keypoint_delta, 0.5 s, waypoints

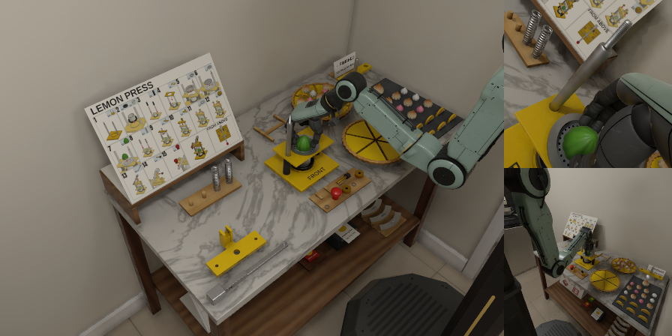R 157 995 1111, 3 100 1, -90 2 44, 41, tips 19 25 149, 31 84 150, 8 85 150, -13 52 67. Base. Camera 1116, -1 71 70, 100 1 0

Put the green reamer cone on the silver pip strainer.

R500500500506500497494500503t500498500i500504500m500504500r500500501 B500500500
